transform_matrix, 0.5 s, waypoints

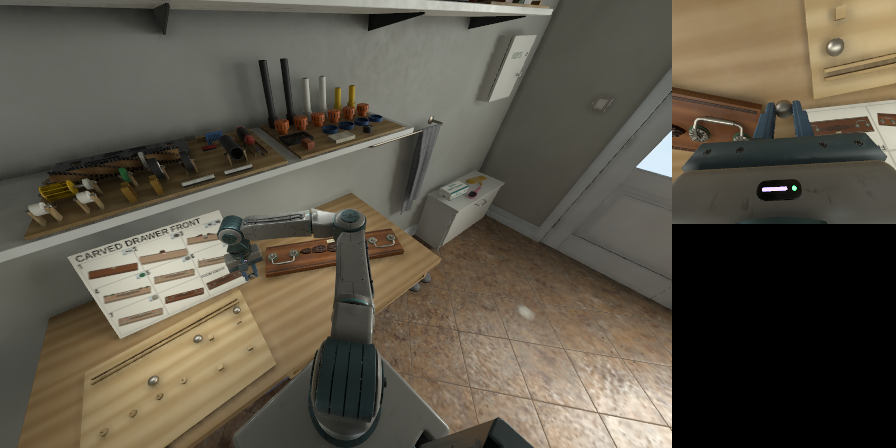R 556 -2 86, -1 1 -100, 21 98 0, 23. Base. Camera -14 94 772, 55 -50 -67, -67 -74 0
matrix: -0.977 0.213 -0.014 0.556 0.213 0.977 0.006 -0.002 0.015 0.003 -1.000 0.086; gripper: 0.023
base: 0.000 0.000 0.000

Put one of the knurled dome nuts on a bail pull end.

matrix: -0.989 -0.146 -0.003 0.605 -0.147 0.989 0.005 -0.097 0.002 0.006 -1.000 0.086; gripper: 0.011
